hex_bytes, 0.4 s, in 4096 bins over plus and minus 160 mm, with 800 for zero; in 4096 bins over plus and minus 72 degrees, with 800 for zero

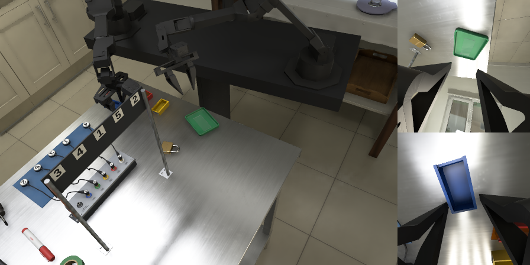R -370 795 815, -3 100 0, 44 2 90, 50. L -100 697 774, 33 74 -58, 86 1 51, 40. Camera 1658, -7 76 64, 100 9 0

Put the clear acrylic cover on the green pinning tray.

80081A7FC7F880A7EF3F3800800800800800800658
